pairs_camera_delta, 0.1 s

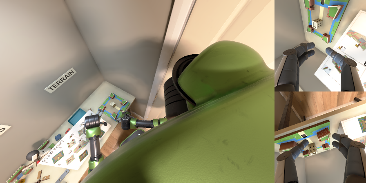R -159 242 886, -54 24 81, -60 56 -57, 63, tips 0 -41 146, 12 40 147, -12 40 147. L -311 193 766, -9 -21 97, -39 91 16, 29, tips 0 23 146, 12 -23 146, -12 -22 147. Base. Camera 1809, 0 -49 -87

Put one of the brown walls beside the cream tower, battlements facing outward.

R: position x=+0 y=+0 z=+0 grip=+1 thumb thumb_x=+0 thumb_y=+0 thumb_z=+0 index index_x=+0 index_y=+0 index_z=+0 middle middle_x=+0 middle_y=+0 middle_z=+0 | L: position x=-32 y=+32 z=-34 rotation rx=+2.5 ry=-4.7 rz=-22.6 grip=+1 thumb thumb_x=+0 thumb_y=+0 thumb_z=+0 index index_x=+0 index_y=+1 index_z=+0 middle middle_x=+0 middle_y=+0 middle_z=+0
